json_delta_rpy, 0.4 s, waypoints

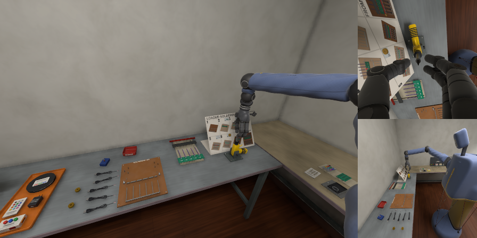R 771 -643 1018, 0 1 -100, -96 28 1, 32, tips 0 -28 176, 15 27 178, -15 27 178. Base. Head -16 27. Camera 144 -34 1522, 86 -24 -46, -27 -96 0

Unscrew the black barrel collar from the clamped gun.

{"arm": {"position": {"x": -1.0, "y": -0.9, "z": -22.4}, "rotation": {"roll": -0.1, "pitch": 0.2, "yaw": -45.5}, "grip": 0.22, "thumb": {"thumb_x": 0.0, "thumb_y": -0.6, "thumb_z": 0.3}, "index": {"index_x": 0.0, "index_y": 0.5, "index_z": 0.1}, "middle": {"middle_x": 0.0, "middle_y": 0.5, "middle_z": 0.1}}}
